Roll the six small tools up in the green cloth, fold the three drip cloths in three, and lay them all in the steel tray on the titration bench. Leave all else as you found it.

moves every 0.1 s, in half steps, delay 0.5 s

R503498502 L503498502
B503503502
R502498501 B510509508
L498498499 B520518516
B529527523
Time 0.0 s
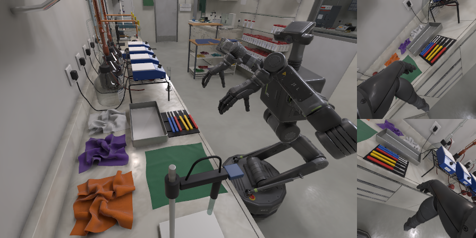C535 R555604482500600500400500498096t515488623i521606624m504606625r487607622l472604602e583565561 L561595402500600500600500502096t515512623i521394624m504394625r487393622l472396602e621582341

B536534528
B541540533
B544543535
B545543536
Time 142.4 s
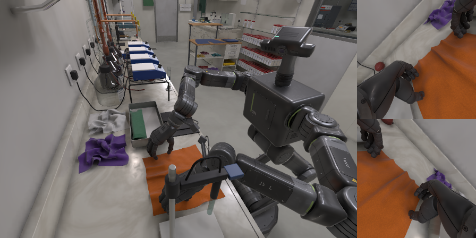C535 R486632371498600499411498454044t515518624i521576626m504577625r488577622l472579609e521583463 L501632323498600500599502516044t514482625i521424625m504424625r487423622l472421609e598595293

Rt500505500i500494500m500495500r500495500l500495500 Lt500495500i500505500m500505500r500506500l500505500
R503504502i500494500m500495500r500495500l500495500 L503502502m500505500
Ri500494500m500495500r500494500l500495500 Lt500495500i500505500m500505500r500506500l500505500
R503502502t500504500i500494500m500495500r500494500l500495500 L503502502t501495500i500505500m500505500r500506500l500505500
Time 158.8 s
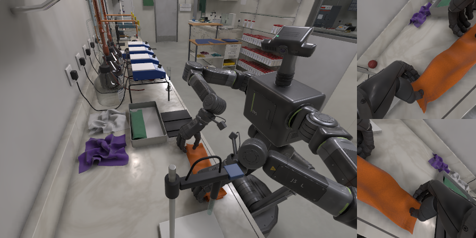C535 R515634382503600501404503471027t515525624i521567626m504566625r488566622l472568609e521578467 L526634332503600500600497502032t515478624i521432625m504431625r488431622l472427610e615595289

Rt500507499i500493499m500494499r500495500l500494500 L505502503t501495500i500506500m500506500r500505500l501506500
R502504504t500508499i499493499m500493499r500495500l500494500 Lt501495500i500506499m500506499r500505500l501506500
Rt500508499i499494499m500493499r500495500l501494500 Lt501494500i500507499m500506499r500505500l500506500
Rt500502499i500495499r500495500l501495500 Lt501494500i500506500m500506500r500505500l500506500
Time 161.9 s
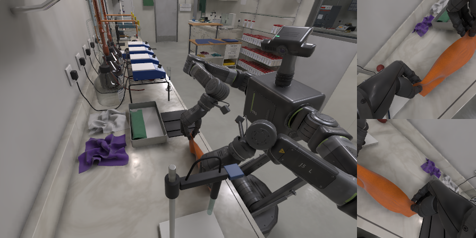C535 R515618385501600500404501471001t515534625i521551626m503550627r487547622l473549610e522570471 L528618335500600500600500501001t515466625i521450625m504450626r488453622l472450609e613590289

R500498503
R499498509 L500498510
R493498527 L494496525
R489496546499502502500 L489494543
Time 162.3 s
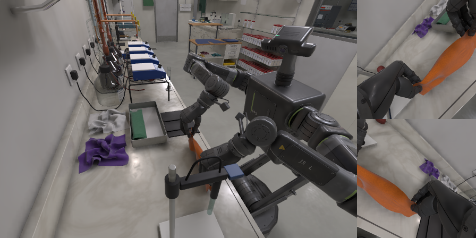C535 R514616386501600500404501471001t515534625i521551626m503550627r487547622l473549610e523569471 L527616335500600500600500500001t515466625i521450625m504450626r488453622l472450609e612589289

R485494558 L484494557
R482494563 L482494563
R481494568 L481494568
R479494571501500498500 L480494572e440484526
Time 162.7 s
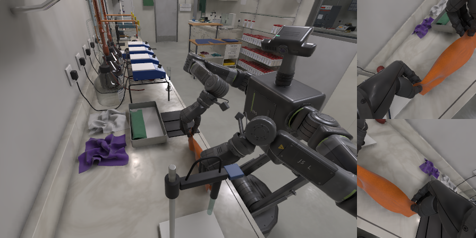C535 R514616387501600501404501471001t515534625i521551626m503550627r487547622l473549610e523569472 L527616336500600500600500500001t515466625i521450625m504450626r488453622l472450609e612589289

R477494577501502498500 L477494577e435480532
R476496579 L476494579
R473496582 L473494582500502500500
R472494583 L473494582
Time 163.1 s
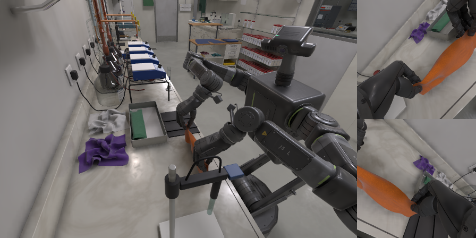C535 R510616397500600500404500472001t515534625i521551626m503550627r487547622l473549610e523570484 L524616347501600500600499500001t515466625i521450625m504450626r488453622l472450609e602588292

R473494582 L473496582
R473496579500502500500 L473496579
R471496578e531512567 L472494576e444482561
R472496573e534510559 L473494572
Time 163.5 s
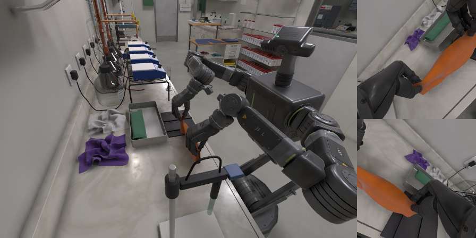C535 R504615416501600500404501473001t515534625i521551626m503550627r487547622l473549610e525572500 L518615365501600500600499500001t515466625i521450625m504450626r488453622l472450609e587584300

R474494570 L475496569
R476496561 L476498561
R476494554 L476496554
R476496547 L479496546
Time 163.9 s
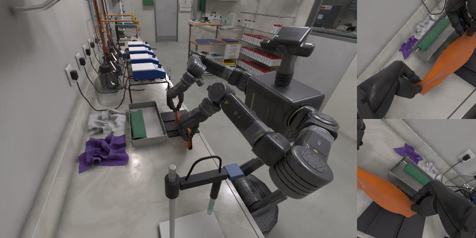C535 R498614431501600500404501473001t515534625i521551626m503550627r487547622l473549610e531576516 L512614381501600500600499499001t515466625i521450625m504450626r488453622l472450609e572582312

R479496539 L480496538
R481498530 L482498529
R479500522 L479500522
R477502515 L476502517
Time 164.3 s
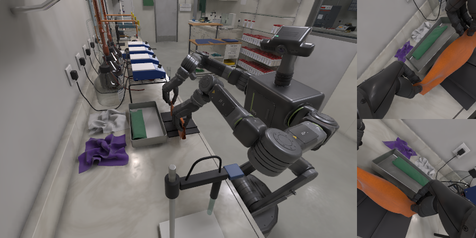C535 R492614447501600500404501473001t515534625i521551626m503550627r487547622l473549610e538579528 L506614396501600500600499499001t515466625i521450625m504450626r488453622l472450609e562579324

R472504515 L471504513500502500500e490496525
R469506512500502500500 L469506509
R467508508 L467508508
R466510503 L466510503501500498500
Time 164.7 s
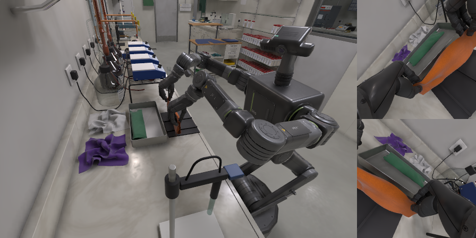C535 R486614457501600500404501473001t515534625i521551626m503550627r487547622l473549610e542581533 L500614406501600500600499499001t515466625i521450626m504450626r488453622l472450609e557579333

R467508498501500498500 L467510498
R466508496 L469510495
R464510492501500498500 L469510492500500500500
R464510489501500498500e482496477 L468510489500500497500
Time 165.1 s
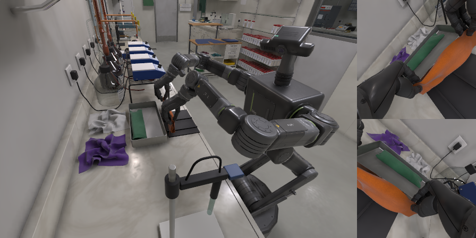C535 R479615460501600500403501474001t515534625i521551626m503550627r487547622l473549610e542583533 L493615409501600500600499498001t515466625i521450626m504450626r488453622l472450609e555579339

R462510488501500498500 L467512488
R462512488501500498500 L468514489501500498500
R468514489501500498500 L474514489501500498500
R476514493501500498500 L480514493500500497500
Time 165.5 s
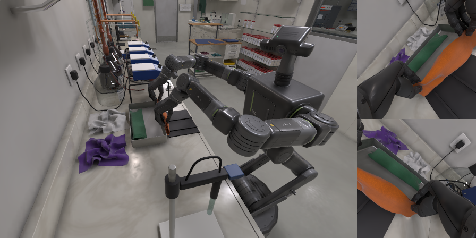C535 R472618460502600500403502474001t515534625i521551626m503550627r487547622l473549610e539583530 L486618409502600500600498498001t515466625i521450625m504450626r488453622l472450609e553581342

R485514494 L486514495
R491516496500500500500 L491516496
R492518497500500500500 L493516495500498500500
R493518495 L493518495
